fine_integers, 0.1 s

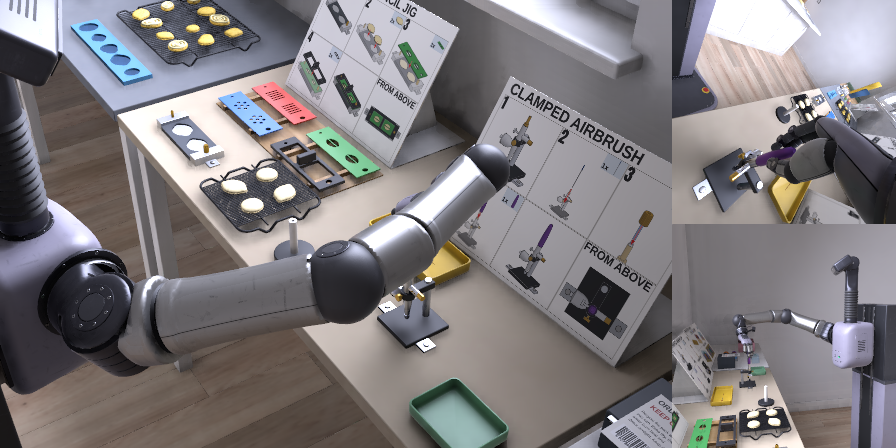R 516 -220 156, 0 -1 -100, -14 99 -1, 7, tips 13 29 104, 20 49 105, 5 50 105, -8 34 51. Base. Camera -240 -892 972, 53 59 -61, 74 -68 -1
51650,-22025,15627,2140,-31306,101,749,1313,2946,10401,2025,4946,10526,522,4965,10508,-833,3362,5134,0,0,0

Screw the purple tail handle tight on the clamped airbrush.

51559,-21951,15645,-6634,-30699,83,0,1399,4065,10049,1920,4391,10344,510,4412,10257,-834,3359,5053,2,4,4
